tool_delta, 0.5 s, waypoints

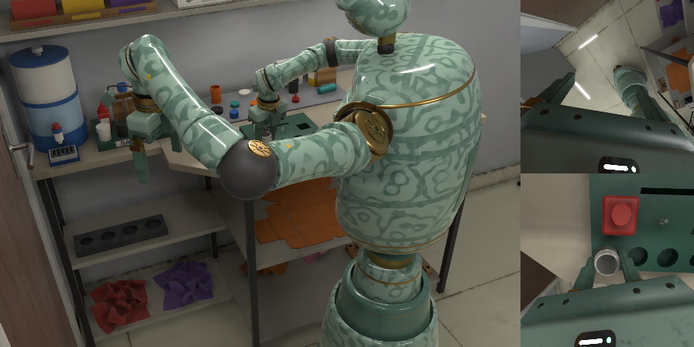R -8 832 1436, -9 99 13, 80 -1 60, 42. L -212 565 896, 0 100 0, 39 0 92, 110. Base. Camera 889, -2 56 83, 100 3 0

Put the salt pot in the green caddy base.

R500500497500500500507 L500500500
